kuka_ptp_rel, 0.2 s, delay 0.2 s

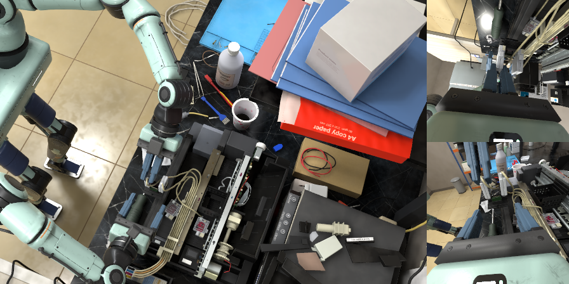R joints 20 63 2 50 47 87 56, 517 -151 134, 0 95 -31, 100 0 0, 72. L joints 15 65 61 70 -36 55 -57, 499 -92 189, 0 -72 -70, 100 0 -1, 11. Torso joints 322. Camera 715 -493 1478, -7 39 -92, 93 36 8

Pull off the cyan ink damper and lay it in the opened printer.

R: PTP_REL {A1 -1.74, A2 -0.60, A3 0.38, A4 3.22, A5 0.39, A6 -3.33, A7 -0.59}
R: GRIP(69.9)
L: PTP_REL {A1 0.00, A2 0.04, A3 0.01, A4 -0.08, A5 0.02, A6 0.05, A7 -0.05}
L: GRIP(7.7)
